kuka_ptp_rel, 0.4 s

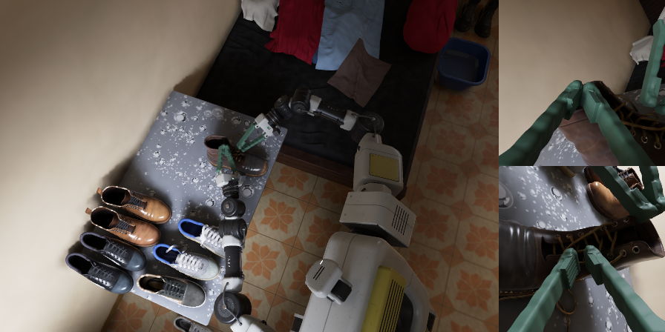R joints 81 74 -34 85 -49 40 -14, 683 -454 115, 50 79 -36, 54 5 84, 7. L joints 109 -17 -83 57 9 -12 -160, 729 -390 193, 53 -85 5, -58 -40 -70, 0. Torso joints 209. Camera 352 135 1540, 17 -34 -93, -93 -38 -4

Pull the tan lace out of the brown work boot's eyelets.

R: PTP_REL {A1 -0.35, A2 -0.26, A3 0.63, A4 1.48, A5 0.49, A6 -1.25, A7 1.22}
R: GRIP(8.0)
L: PTP_REL {A1 -0.01, A2 0.05, A3 0.01, A4 0.06, A5 0.01, A6 0.00, A7 0.01}
L: GRIP(0.4)
